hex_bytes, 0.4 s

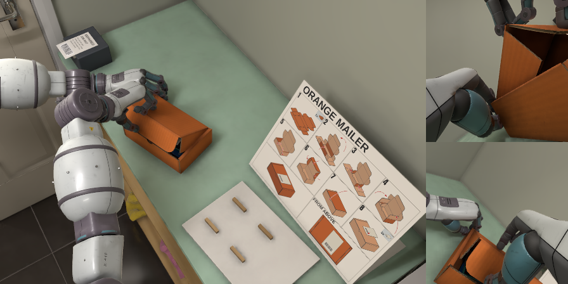R -194 1007 815, 28 95 13, 59 -28 76, 36, tips 22 19 154, 21 96 154, 9 54 93. L -162 1093 962, 75 65 9, -65 76 -7, 0, tips 21 -50 153, 30 -65 154, 6 -64 153. Base. Camera 1932, 0 81 58, 100 0 0

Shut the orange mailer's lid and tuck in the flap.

81F8558FA8548067F5B737F88107F98027FD80C8008008008037FC801800800800FEE800800800800800800800800800800800800
